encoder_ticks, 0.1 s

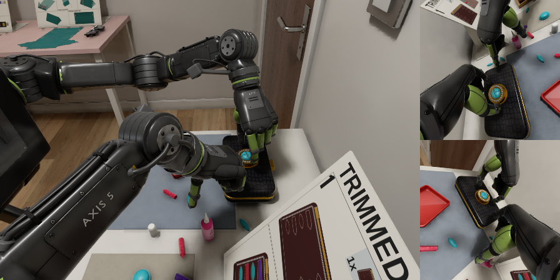R joints 97 21 -86 85 78 -63 29, 558 20 71, 1 -1 -100, 77 63 0, 71, tips 15 -12 123, 15 104 124, 6 43 75, -10 40 66, -21 39 60. L joints 80 25 -50 61 85 -85 -36, 613 133 76, 1 0 -100, -40 91 0, 37, tips 15 -11 124, 15 -82 126, 6 -44 74, -10 -40 66, -22 -39 59. Torso joints 238. Base. Camera 604 -295 475, -13 74 -66, 99 13 -5
3147,2284,1065,3020,2933,1328,2378,71,15,-12,123,15,104,124,6,43,75,-10,40,66,-21,39,60,2953,2331,1482,2745,3012,1080,1642,37,15,-11,124,15,-82,126,6,-44,74,-10,-40,66,-22,-39,59,238,0,0,2048

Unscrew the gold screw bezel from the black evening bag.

3141,2286,1051,3024,2925,1345,2385,71,15,-12,123,15,106,124,6,43,75,-10,40,67,-21,39,60,2937,2334,1481,2752,3008,1092,1639,36,15,-11,124,15,-82,126,6,-44,75,-10,-40,66,-21,-39,59,237,0,0,2048
